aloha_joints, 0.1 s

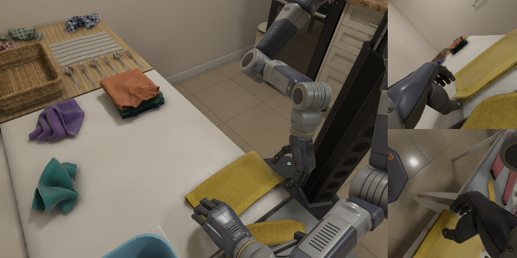R joints -30 44 -59 82 31 -84 -33, 275 212 814, 43 -19 -88, -39 84 -37, 48, tips 15 16 124, 21 79 125, 4 79 125, -13 79 122, -27 81 109. L joints 61 40 -41 53 92 -91 -97, 503 328 813, 24 -44 -87, -34 80 -50, 47, tips 15 -16 124, 21 -78 126, 4 -78 125, -13 -79 122, -27 -81 109. Torso joints 558. Base. Camera 590 592 1415, -10 -69 -71, -99 15 0
[1.062, 0.706, -0.721, 0.929, 1.610, -1.592, -1.701, 0.49, 0.015, -0.016, 0.124, 0.021, -0.078, 0.126, 0.004, -0.078, 0.125, -0.013, -0.079, 0.122, -0.027, -0.081, 0.109, -0.527, 0.763, -1.034, 1.431, 0.540, -1.462, -0.577, 0.50, 0.015, 0.016, 0.124, 0.021, 0.079, 0.125, 0.004, 0.079, 0.125, -0.013, 0.079, 0.122, -0.027, 0.081, 0.109, 0.558, 0.000, 0.000, 0.000]

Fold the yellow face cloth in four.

[1.074, 0.716, -0.731, 0.933, 1.621, -1.600, -1.693, 0.52, 0.015, -0.014, 0.124, 0.021, -0.079, 0.125, 0.004, -0.079, 0.125, -0.013, -0.080, 0.122, -0.027, -0.082, 0.109, -0.542, 0.773, -1.029, 1.434, 0.542, -1.474, -0.563, 0.52, 0.015, 0.014, 0.124, 0.021, 0.079, 0.125, 0.004, 0.079, 0.125, -0.013, 0.080, 0.122, -0.027, 0.082, 0.109, 0.558, 0.000, 0.000, 0.000]
